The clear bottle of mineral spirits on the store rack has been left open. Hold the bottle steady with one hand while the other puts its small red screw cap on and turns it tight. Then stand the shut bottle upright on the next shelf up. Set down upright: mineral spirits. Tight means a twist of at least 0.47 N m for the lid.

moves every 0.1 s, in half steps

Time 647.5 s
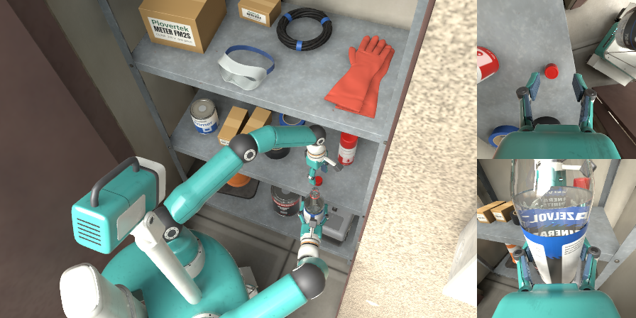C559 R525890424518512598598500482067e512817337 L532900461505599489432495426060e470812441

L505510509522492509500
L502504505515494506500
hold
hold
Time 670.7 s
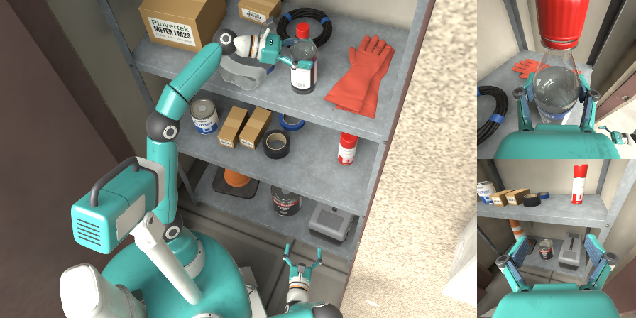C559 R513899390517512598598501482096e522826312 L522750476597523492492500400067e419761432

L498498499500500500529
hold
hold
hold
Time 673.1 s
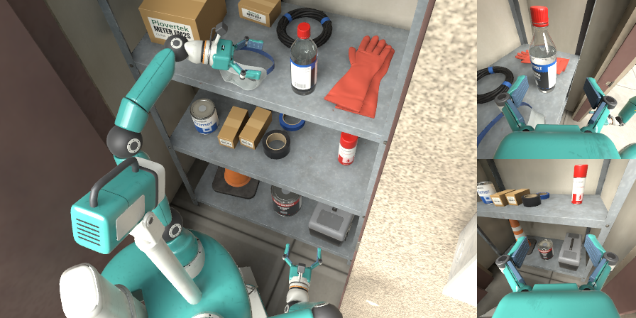C559 R513899390517512598598501482096e522826312 L490745470597523492492500400096e396754417

hold
hold
hold
hold
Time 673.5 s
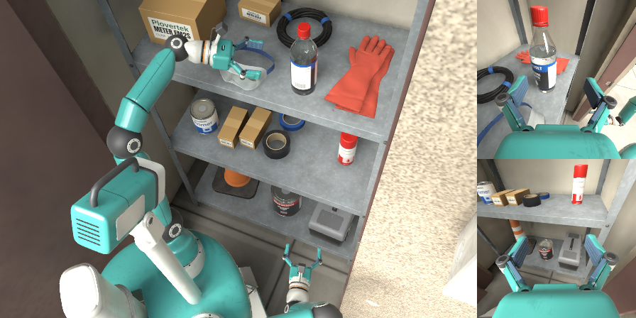C559 R513899390517512598598501482096e522826312 L490745470597523492492500400096e396754417

done
